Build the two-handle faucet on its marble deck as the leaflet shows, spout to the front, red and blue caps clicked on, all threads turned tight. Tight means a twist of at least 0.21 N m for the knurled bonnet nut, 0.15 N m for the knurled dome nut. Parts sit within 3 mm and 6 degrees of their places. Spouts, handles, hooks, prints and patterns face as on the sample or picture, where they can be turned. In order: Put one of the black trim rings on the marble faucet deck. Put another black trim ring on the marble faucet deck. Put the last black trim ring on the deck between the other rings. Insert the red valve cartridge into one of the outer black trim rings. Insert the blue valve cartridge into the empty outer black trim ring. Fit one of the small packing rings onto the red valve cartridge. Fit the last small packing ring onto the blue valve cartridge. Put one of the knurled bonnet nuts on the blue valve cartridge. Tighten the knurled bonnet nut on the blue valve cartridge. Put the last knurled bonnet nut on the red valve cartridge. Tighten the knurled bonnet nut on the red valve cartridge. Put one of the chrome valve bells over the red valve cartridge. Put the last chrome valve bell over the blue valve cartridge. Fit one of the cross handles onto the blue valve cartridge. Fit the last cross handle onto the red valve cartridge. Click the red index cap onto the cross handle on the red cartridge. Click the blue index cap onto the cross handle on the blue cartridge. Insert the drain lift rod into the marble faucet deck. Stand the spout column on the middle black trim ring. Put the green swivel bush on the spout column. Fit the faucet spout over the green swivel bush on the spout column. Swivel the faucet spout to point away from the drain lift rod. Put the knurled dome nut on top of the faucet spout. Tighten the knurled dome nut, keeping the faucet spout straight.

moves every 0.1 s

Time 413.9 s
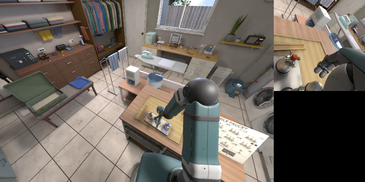C545 R548693358508600501492500600046t513515625i524576625m507576625e549557300

R487500499t504503500
R500500490500500500500
R519500491500505500500t501502499
R533500501500508500500t499501500
R524500510500506500500t499500500
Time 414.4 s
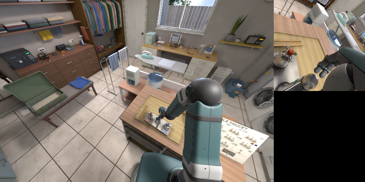C545 R555693357509600500498500600042t516519624i524576625m507576625e551556300

R506500513
R491500503500498500500
R482500493500496500500
R478500497500494500500
R478500504500494500500t503502500
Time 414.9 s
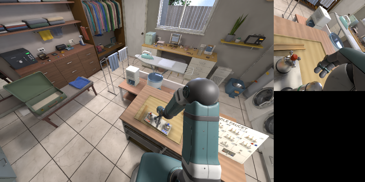C545 R548693358509600500491500600046t514515625i524576625m507576625e549557300

R487500499
R501500490500501500500t502504499
R520500491500505500500t501502500
R532500501500508500500t499500500
R523500510500506500500t499499500
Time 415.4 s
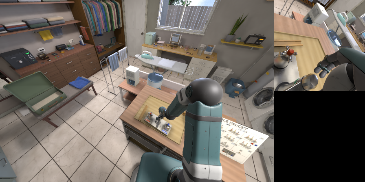C545 R555693357508600500498500600042t515518624i524576625m507576625e551557300

R506500513500501500500
R491500503500498500500
R483499493500496500500
R478499497500494500500
R478500504500495500500t503502500
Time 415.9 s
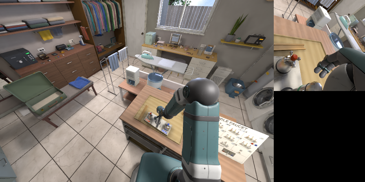C545 R548693358509600500491500600046t514515624i524576625m507576625e549557300

R487501499500497500500t503504500
R501500490500500500500
R520500491500505500500
R532500500501508500500t499500500
R523500510500506500500
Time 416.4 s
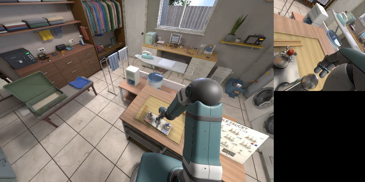C545 R555693357508600500498500600042t515519624i524576625m507576625e551557300

R507500513500501500500
R492500503500498500500
R482500493500496500500
R477499497500494500500t502500500
R477500504500494500500t504502500
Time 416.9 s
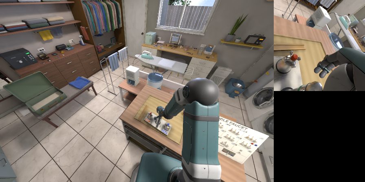C545 R548693358509600501491500600046t513515624i524576625m507576625e549557300

R487500499
R500500489500500500500t503504500
R511499488500503500500t500501500
R515499494500504500500
R511500498500503500500
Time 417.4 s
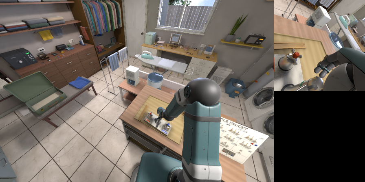C545 R550693354509600501494500600042t516518624i524576625m507576625e550556299

hold
hold
hold
R510500504500503500500
R518500508500505500500
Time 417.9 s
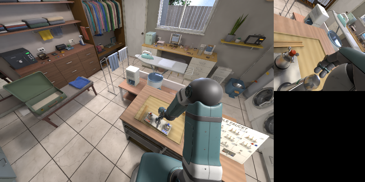C545 R554693356508600500497500600042t516518624i524576625m507576625e551556299

R513500511
R502500513500500500500
R491500503500497500500
R482500493500496500500
R478499497500495500500
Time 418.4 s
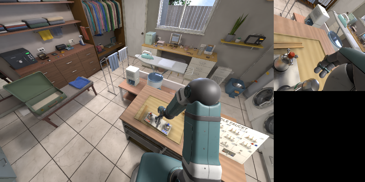C545 R550693357508600500494500600045t513516624i524576625m507576625e550557300

R478500504500495500500
R487500499500497500500
R500500490500500500500t502504500
R519500491500505500500t500502500
R533500500500508500500t500501500
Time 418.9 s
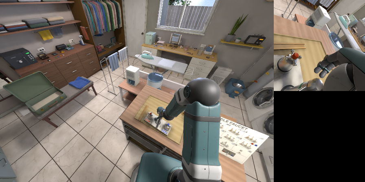C545 R551693356508600500495500600042t516519624i524576625m507576625e550556300

R524501510500506500500t499500500
R507500513500501500500
R491500503500498500500
R482499493500496500500
R478499497500494500500t502500500
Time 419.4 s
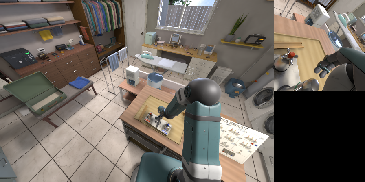C545 R550693357508600500494500600044t512516624i524576625m507576625e550557300

R478500504500494500500t504501500
R487501499t504503500
R500500490500500500500t502504500
R520500492500505500500t500502500
R533500501501508500500t499500500
